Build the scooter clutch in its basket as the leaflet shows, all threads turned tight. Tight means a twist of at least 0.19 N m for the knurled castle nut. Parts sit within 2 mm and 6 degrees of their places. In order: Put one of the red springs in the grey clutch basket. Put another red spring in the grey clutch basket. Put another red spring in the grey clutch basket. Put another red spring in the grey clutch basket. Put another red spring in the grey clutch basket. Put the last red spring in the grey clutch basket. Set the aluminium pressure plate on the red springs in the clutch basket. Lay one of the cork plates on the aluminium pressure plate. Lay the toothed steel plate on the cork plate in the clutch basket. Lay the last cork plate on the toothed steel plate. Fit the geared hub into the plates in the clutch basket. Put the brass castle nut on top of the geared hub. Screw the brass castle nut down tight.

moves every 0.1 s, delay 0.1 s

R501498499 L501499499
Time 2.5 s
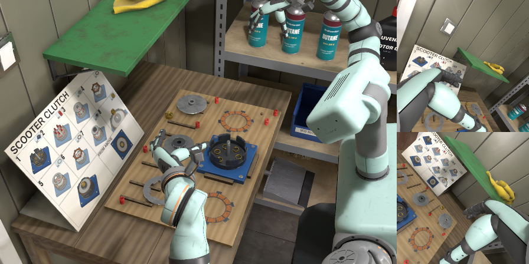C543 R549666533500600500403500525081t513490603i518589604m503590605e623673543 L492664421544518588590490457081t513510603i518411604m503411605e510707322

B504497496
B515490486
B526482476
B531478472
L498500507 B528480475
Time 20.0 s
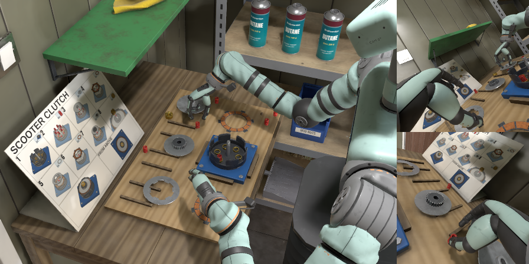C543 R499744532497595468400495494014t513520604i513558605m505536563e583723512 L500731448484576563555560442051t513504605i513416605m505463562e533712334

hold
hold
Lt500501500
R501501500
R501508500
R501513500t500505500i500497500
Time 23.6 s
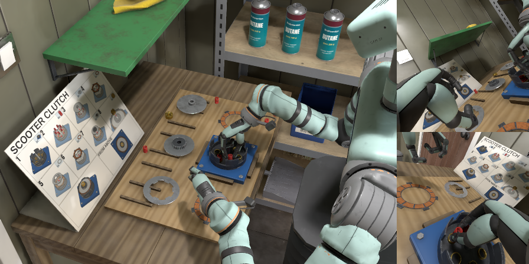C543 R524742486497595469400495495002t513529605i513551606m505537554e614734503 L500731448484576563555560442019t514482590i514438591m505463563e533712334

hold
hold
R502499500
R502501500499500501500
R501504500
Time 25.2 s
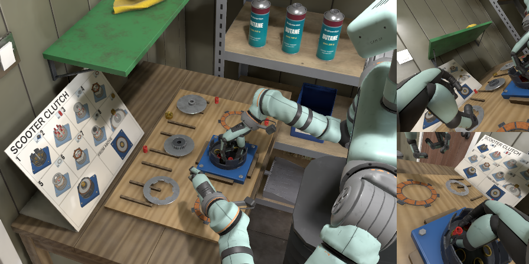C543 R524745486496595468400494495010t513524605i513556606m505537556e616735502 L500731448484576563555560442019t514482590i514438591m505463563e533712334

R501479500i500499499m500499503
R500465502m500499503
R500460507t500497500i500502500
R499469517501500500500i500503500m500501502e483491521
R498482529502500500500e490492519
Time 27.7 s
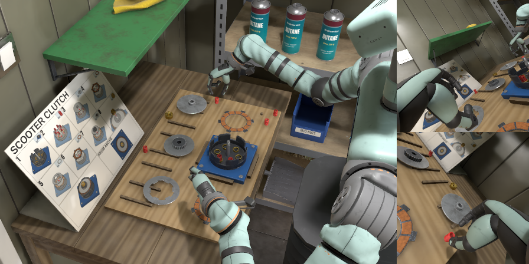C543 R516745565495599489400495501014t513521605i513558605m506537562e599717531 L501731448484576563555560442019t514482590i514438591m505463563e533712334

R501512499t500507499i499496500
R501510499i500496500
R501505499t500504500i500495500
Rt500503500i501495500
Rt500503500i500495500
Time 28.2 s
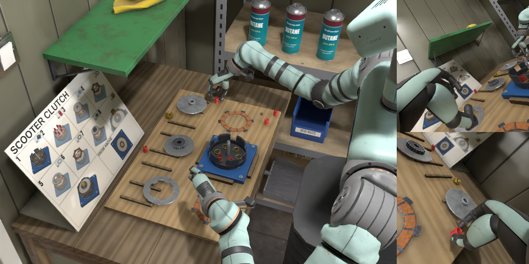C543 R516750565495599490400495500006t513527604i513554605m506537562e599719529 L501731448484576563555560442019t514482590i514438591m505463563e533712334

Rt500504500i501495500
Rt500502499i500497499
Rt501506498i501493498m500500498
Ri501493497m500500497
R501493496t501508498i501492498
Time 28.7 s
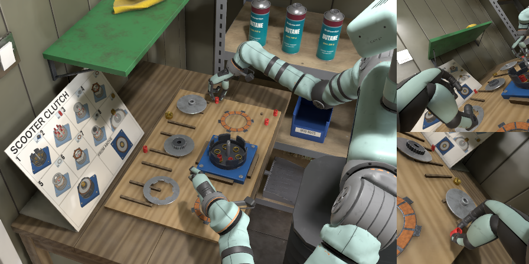C543 R516750565495599490400495501003t513528604i513551605m506537561e600719529 L501731448484576563555560442019t514482590i514438591m505463563e533712334

R501488490m500500497
R502483478500498500500i501493498m500500497
R503480464500497500500
R504480454500496500500
R505481449500496500500m500500497e508511488
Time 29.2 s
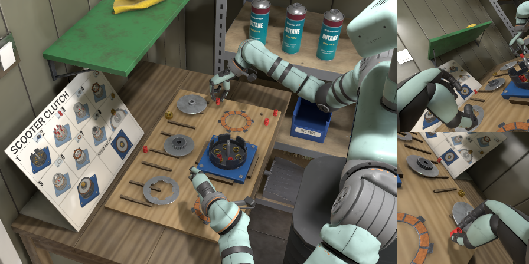C543 R516743553495599490400495498003t513528604i513550605m506537557e603721528 L501731448484576563555560442019t514482590i514438591m505463563e533712334

R505482448500496500500e506510487
R504482448499495500500e504508489
R505482447499495500500e501506491
R505482447499495500500m500501498e499505492
R505483448499495499500e496504492
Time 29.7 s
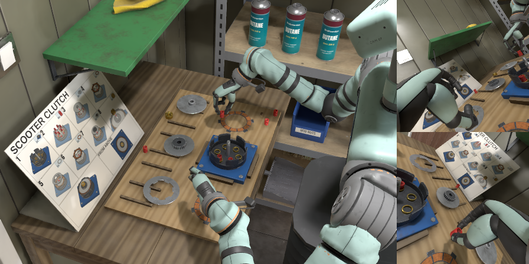C543 R519734525496599490401495490003t513528604i513550605m506537555e607726522 L501731448484576563555560442019t514482590i514438591m505463563e533712334

R505485450499496499500e494503491
R504494458499497500500e496505489
R503505469499497500500e501507486
R502519483e507509484
R501528494t500507498i501494498
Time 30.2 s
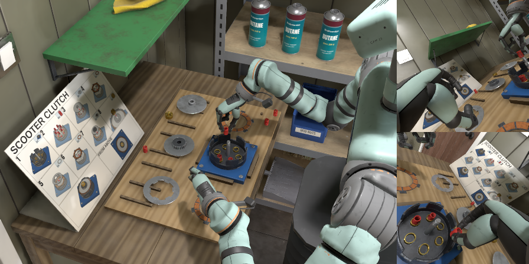C543 R521734502497599489401495484003t513528604i513550605m506538553e607730514 L500731448484576563555560442019t514482590i514438591m505463563e533712334

R501524499t500504499i500496499m500499502
R501514500m500499503
R501506500
R501501500m500500502
hold
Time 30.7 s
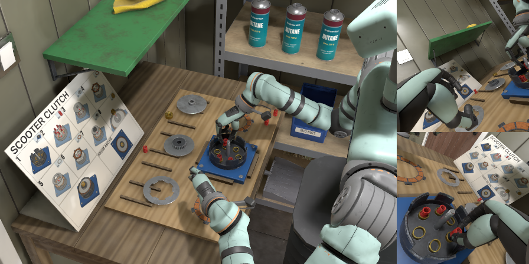C543 R521742502497599489401495483003t513528604i513551606m506537556e610731511 L500731448484576563555560442019t514482590i514438591m505463563e533712334

hold
R501499500501500501500
R501500500
R501503499501500501500
R502505499501500502500t500503499i500497499m500500501
R502505499t500501500i500499500m500500501
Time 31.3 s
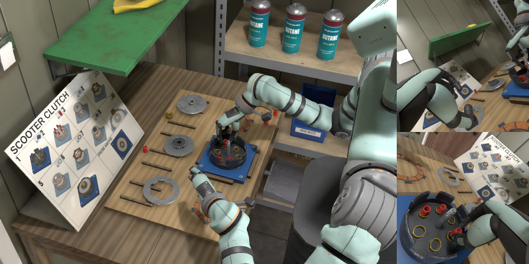C543 R521743502496599490402494483003t513528604i513551606m506537556e611732510 L500731448484576563555560442019t514482590i514438591m505463563e533712334

R501504499t500499500i500501500m500500499
Rt500499500i500501500m500500499
Rt500498500i500502500
R501499500t500497500i500503500
Rt500497500i500503500
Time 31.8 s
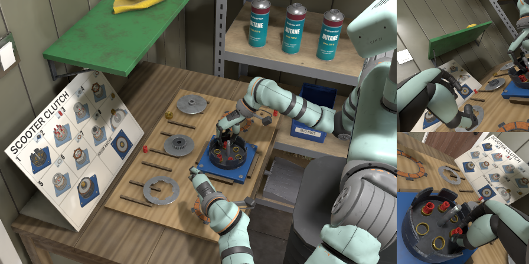C543 R521745502495599491402493483006t513526605i513553606m506537556e613732509 L500731448484576563555560442019t514482590i514438591m505463563e533712334

Rm500500502
Rm500499503
R501494500m500499503
R501487500m499499503
R502478502t500496500i500503500m499499503e491497507
R505468504499499499500m500500502e489494513
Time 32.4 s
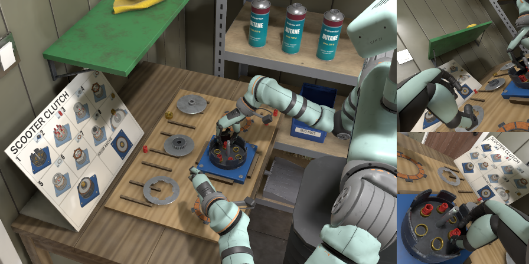C543 R521743502495599491402493483009t512524605i513556606m506536559e612732510 L500731448484576563555560442019t514482590i514438591m505463563e533712334

R513472511498498499500m500500502
R523487522496497499500m500501501
R531501530494496498500m500501501e529493516
R536510535494495498500e534494511
R538514537494495498500e535493509
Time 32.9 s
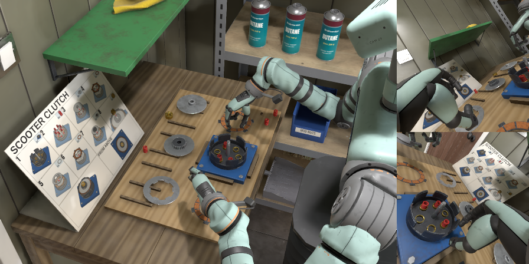C543 R530734511497599485402494479015t512520604i513559606m505536562e617728519 L500731448484576563555560442019t514482590i514438591m505463563e533712334

R538514537493495497500e532491509
R537513536493495497500e527490509
R536513534494495498500e524490508
R530511528496496498500e518491508
R520507519497498498500e510493506
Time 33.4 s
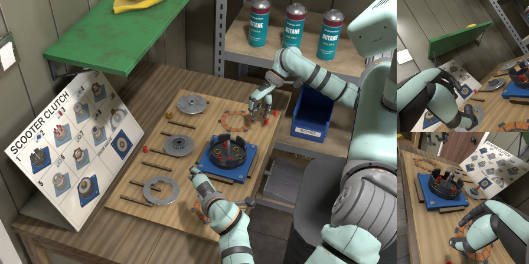C543 R551742531503596472405494471015t512520604i513559606m505537562e634723523 L501731448484576563555560442019t514482590i514438591m505463563e533712334

R511503510498499499500
R505500503
hold
hold
R500506499
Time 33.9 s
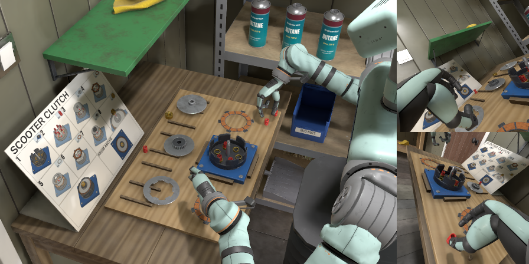C543 R557744537505595469405495469015t512520604i513559606m505537562e637721525 L501731448484576563555560442019t514482590i514438591m505463563e533712334

R500512499500500499500t501503500i500495500
R501513499t500505500i500493500
R501511499t500505500
R501506499t500505500i500493499
Rt500504500i501493500
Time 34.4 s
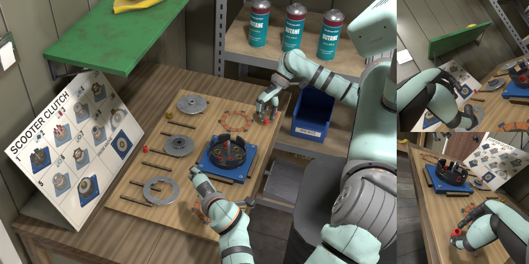C543 R557750536506595469405495469008t513524605i513553606m505537562e636723522 L501731448484576563555560442019t514482590i514438591m505463563e533712334

Rt500504500i501494500
Rt500502499i500498499
Rt501506498i501494497m500500499
Rt501508498i501493497m500500497
R500497499500499500500t501509498i501492498
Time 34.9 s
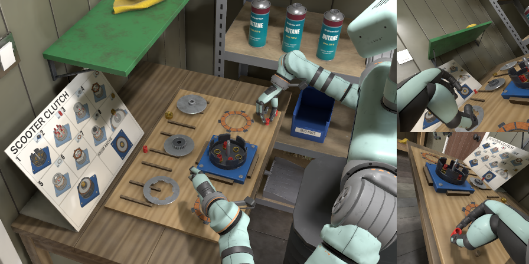C543 R557751536506595469405495469004t513526604i513549606m505537562e636723522 L501731448484576563555560442019t514482590i514438591m505463563e533712334

R499493497500498500500i501493498m500500497
R497488493500497500500m500500497
R491483483500492500500t501507498e492498507
R485480474500487500500
R480480468500484500500i501492497m500500497
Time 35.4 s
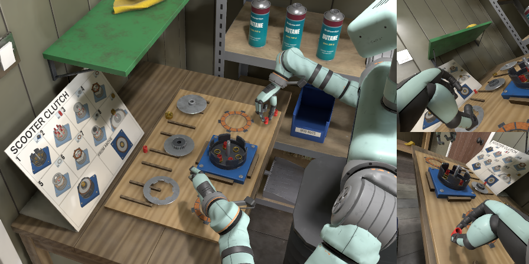C543 R554745531509595470409496460003t513527604i513549606m506537557e632722526 L501731448484576563555560442019t514482590i514438591m505463563e533712334

R478481463500483501500
R478482462500482501500e469496511
R478482461499481500500i501493498m500500498e464496509
R478482461499481500500e461494508
R478482462499481500500e458493506
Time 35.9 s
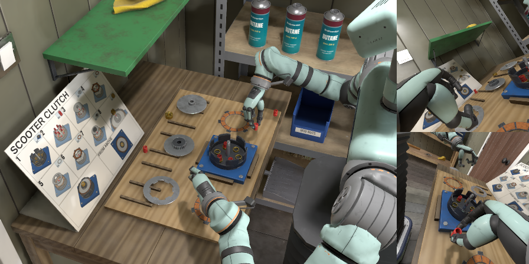C543 R543737513517595474425496434004t513527605i513548605m506537555e619719532 L501731448484576563555560442019t514482590i514438591m505463563e533712334

R478482462500482500500e456493503
R479484463500483501500
R483494469499485501500
R488506478499489500500
R494518488
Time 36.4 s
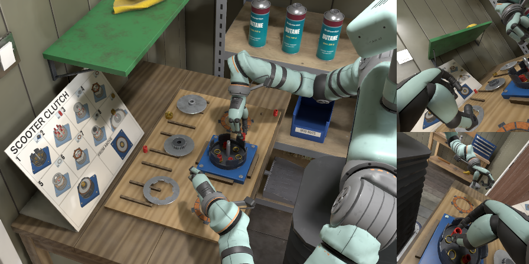C543 R532730494525595482451496413004t513527604i513549606m506537554e597715533 L500731448484576563555560442019t514482590i514438591m505463563e533712334

R498527496500499501500e501515482
R501524499e504514484
R502515499500500500500e503508491
R501506500
hold
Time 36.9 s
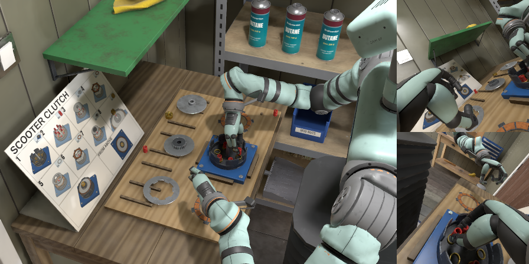C543 R530741491526595482455495411004t513527604i513549606m506537554e596721526 L501731448484576563555560442019t514482590i514438591m505463563e533712334

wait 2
R501499499
R500500499
R500503499
R500505499501500500500t501506498i501494498
R501505499t500502499i500498499
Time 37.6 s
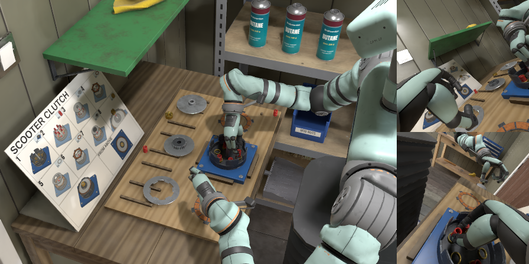C543 R530743491526595483455496411004t513527604i513549606m506537554e596722525 L500731448484576563555560442019t514482590i514438591m505463563e533712334

R501504499t500499500i500501500
R501502500t500499500
R501500500t500498500i500502500
Rt500497500i499503500
Rt500496500i499504500
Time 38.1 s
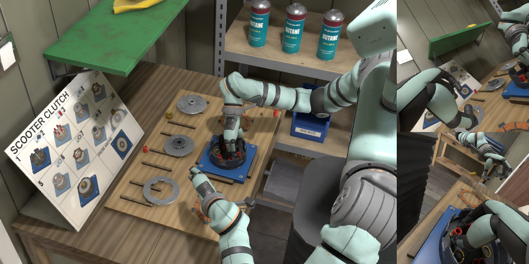C543 R530745491526595483455496411006t513525604i513550606m506537554e597722524 L500731448484576563555560442019t514482590i514438591m505463563e533712334

Rt500498500i499505500m500500502
R501495500t501500500i500503500m500500503
R501488500t500501500m500500503
R501481501500501500500t500498500i500504500m500498504
R503475504500504500500m500500505
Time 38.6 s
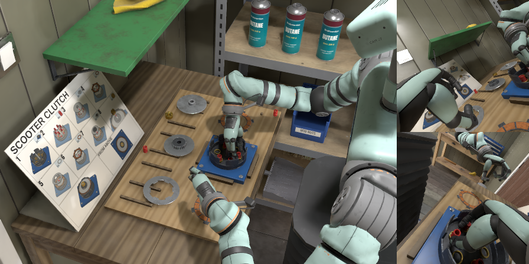C543 R530742491526595483455496411011t513523604i513555606m506537556e596720526 L500731448484576563555560442019t514482590i514438591m505463563e533712334

R507476509500507500500e508494510
R511486515501512500500m500501503
R514495519501515501500
R515500520501517501500m500500502
R515502521501517500500
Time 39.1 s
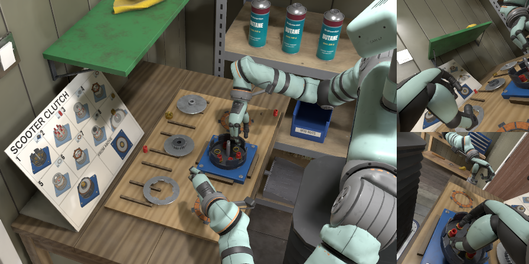C543 R534735498521596480438497422015t512520604i512559606m506537561e607720530 L501731448484576563555560442019t514482590i514438591m505463563e533712334

R514501521501517500500e528505497
R514501521501518500500e527506494
R514502520502518500500
R515502520502517501500
R515501521501517501500
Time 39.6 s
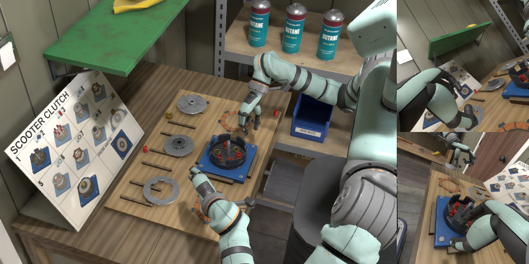C543 R541736509514596476417498445015t512520604i512559606m506537563e620722528 L500731448484576563555560442019t514482590i514438591m505463563e533712334

R515501521501517500500e523504490
R515501520502517500500
R514501520502517500500
R514501520501517501500
R515501520501517501500
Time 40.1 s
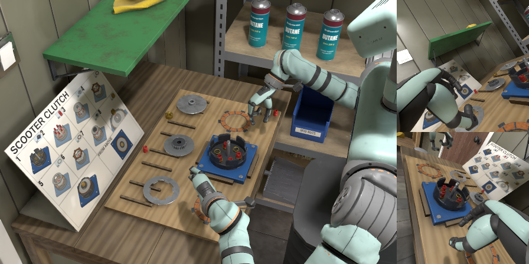C543 R548737521504597475403498475015t512520604i512559606m506537563e634723523 L501731448484576563555560442019t514482590i514438591m505463563e533712334

R515502520502518500500e515504484
R514501520502518500500e513505483
R514501520502517500500e512504485
R514501520502517500500
R515501520501517501500
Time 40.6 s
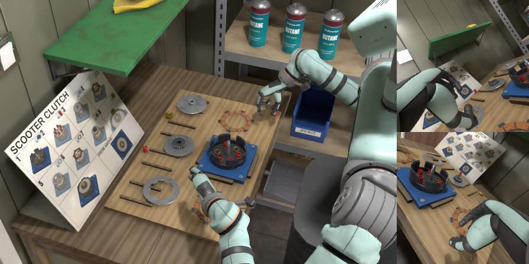C543 R556739532495597477400497508015t512520604i513559606m506537563e642725515 L501731448484576563555560442019t514482590i514438591m505463563e533712334

R515501520501517501500
R514501519502518500500
R513503518502517500500e503505483
R512505517501515501500e500507482
R510507513501512500500
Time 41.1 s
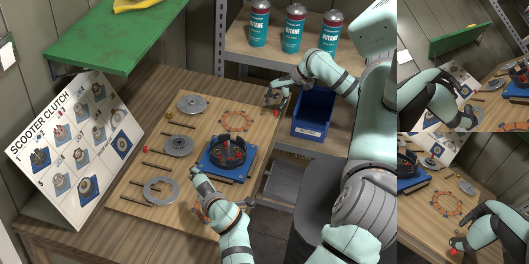C543 R564741545487598483410495543015t512520604i513559606m506537563e647727505 L501731448484576563555560442019t514482590i514438591m505463563e533712334

R506509507501507500500
R503507503501503500500
hold
hold
R501498499
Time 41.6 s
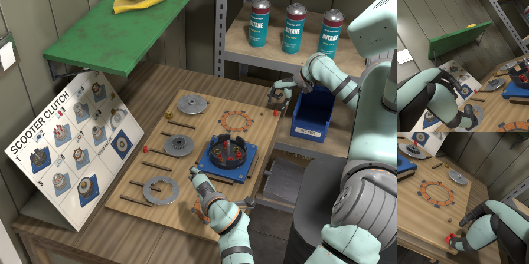C543 R566744548485598485414495551015t512520604i513559606m506537563e647729502 L500731448484576563555560442019t514482590i514438591m505463563e533712334

hold
R501501499
R501508499
R501512500t500505500i500493500
R501512500
R501508499i500493500
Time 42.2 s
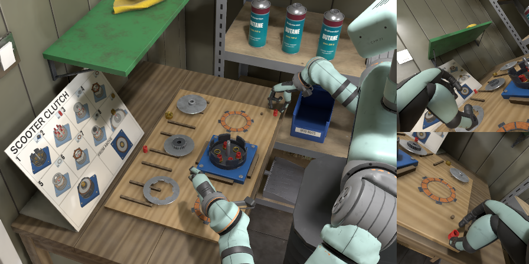C543 R566749548485598485414495551012t512522604i512556606m506537563e647729500 L501731448484576563555560442019t514482590i514438591m505463563e533712334

R501503499t500504500i501493500
Rt500504500i501493500
Rt500504500i501493500
Rt500501500i500496499
Rt501505498i501493497m500500498
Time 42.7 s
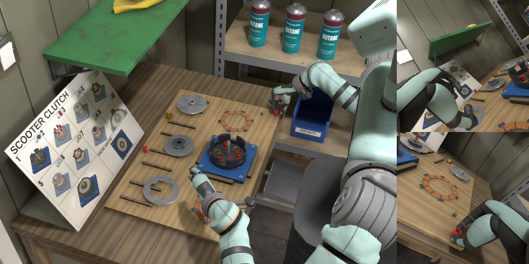C543 R566751548485598485414495551004t513526605i513549607m506537563e647730499 L501731448484576563555560442019t514482590i514438591m505463563e533712334

Rt501508497i502491496m500500497
R500496498i501493497
R498492496t501510498i502491498m500500497
R493487490500501500500i501491498m500500497e494502499
R486483480e489505496
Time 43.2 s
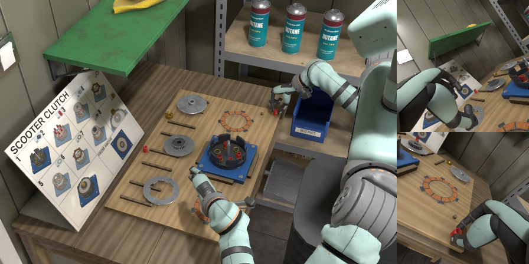C543 R565749547485598485414495551003t513527604i514548606m506537559e646730499 L501731448484576563555560442019t514482590i514438591m505463563e533712334

R479482471500501500500e484507494
R474484465500502500500m500500497e479509491
R471485462e480507494
R472486461500502500500e482505500
R472486462499502500500e480504503
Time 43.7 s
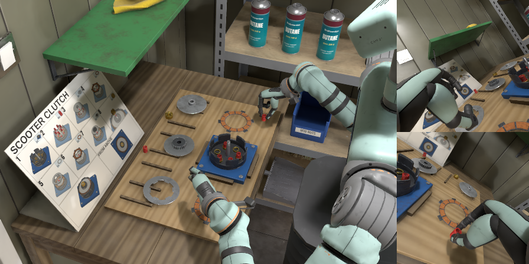C543 R551741529485598486416495554003t513527605i513548606m506537555e637733496 L500731448484576563555560442019t514482590i514438591m505463563e533712334

R472486462499502501500i502490496m500501498e477504506
R472485462e474502509
R472486462500501500500e469502508
R473488464500502500500e468501505
R477494468e473500502
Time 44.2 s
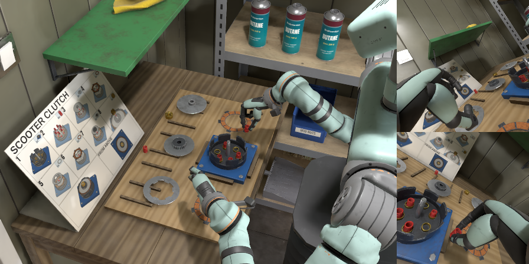C543 R534733506484598487419495558004t513526605i514548606m506538553e620735499 L500731448484576563555560442019t514482590i514438591m505463563e533712334

R483503476499501500500e485500500
R491516487e502500503
R498520495
R501516499
R501510500
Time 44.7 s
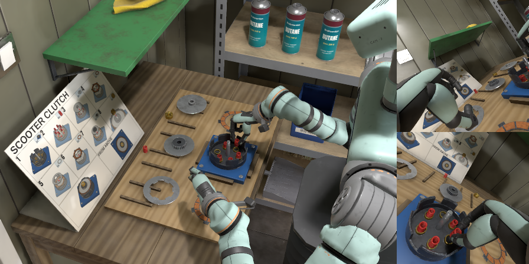C543 R529740499485598487419495559004t513526605i514548606m506538553e618735500 L501731448484576563555560442019t514482590i514438591m505463563e533712334

R501504500
Ri501491497
hold
hold
R501499500
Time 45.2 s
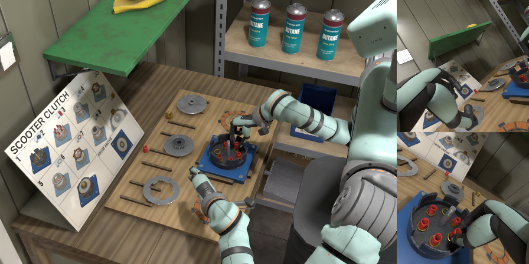C543 R529742499484598486419495559004t513526605i513548606m506538553e620735500 L500731448484576563555560442019t514482590i514438591m505463563e533712334

R500500501
R500502501500500499500
R500504501t501507498i501493498
R500505500501500499500t500502499i500498499
R501505500t500499500i500501500
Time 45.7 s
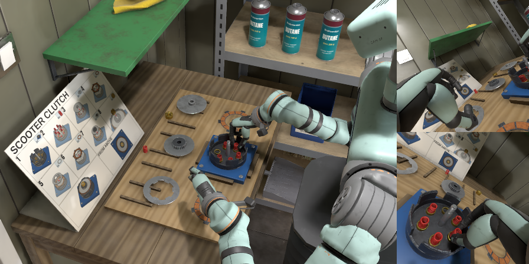C543 R529744500486598486419496559004t513526605i513548606m506538553e620735501 L500731448484576563555560442019t514482590i514438591m505463563e533712334

R501502500500500500500t500499500i500501500
R501500500t500498500i500502500
Rt500498500i500502500
Rt500495500i499507500m500500501
Rt500497500i499506500m500501503
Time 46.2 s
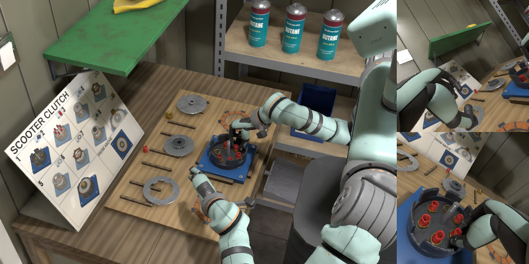C543 R529745500486598487419496558008t513524605i513551606m506538553e621735501 L500731448484576563555560442019t514482590i514438591m505463563e533712334

Rt500500499m500499505
Ri500501499m500499503
R501495500t500502500m499499505
R501488500m499500504
R500477500m500500504
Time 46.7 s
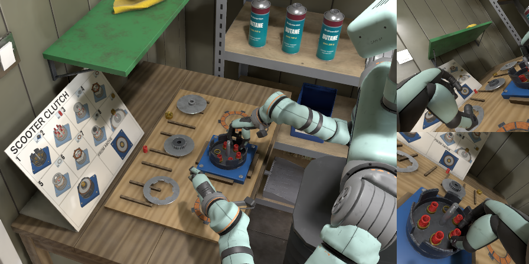C543 R529744500486598487419496559011t513523604i513555605m505537559e620735501 L500731448484576563555560442019t514482590i514438591m505463563e533712334

R500464500m500500502e477500499
R495462500t500497500i500503500m500500502e469498506
R486469500501499500500e465495509
R475483501501497500500e465493510
R464498502501496499500e468490514
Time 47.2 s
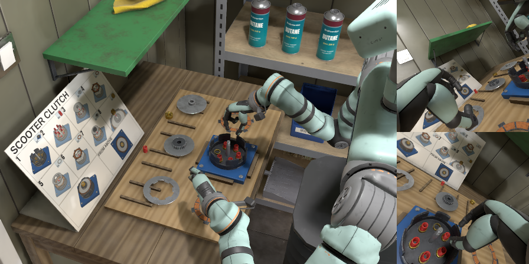C543 R524728500486598487418496557014t512521605i513558605m505537562e607734502 L500731448484576563555560442019t514482590i514438591m505463563e533712334

R457507503501495499500
R454510503502495500500
R453512502502495501500
R453512502502495501500
R453512503501494501500
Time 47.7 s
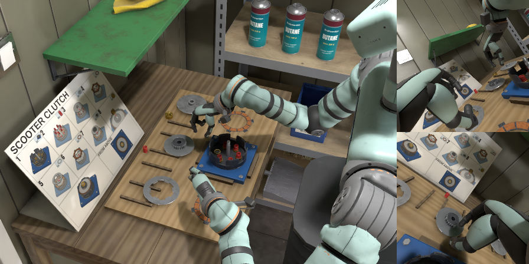C543 R499733501489599489413496549015t512520605i513558605m505537563e590727509 L500731448484576563555560442019t514482590i514438591m505463563e533712334

R453512503501494501500
R454512503502495501500
R454512502502495501500
R454511502502495501500
R456511503502495501500
